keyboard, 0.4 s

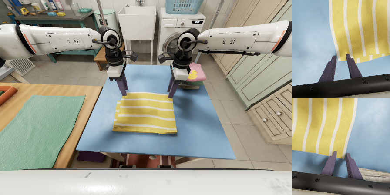R 129 399 342, -6 100 -5, 4 5 100, 32. L -117 399 358, 5 100 -6, -4 -6 -100, 34. Base. Head 0 52. Camera 1228, 0 79 61, 100 0 0

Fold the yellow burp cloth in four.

R> f15 z2 L> f15 w1
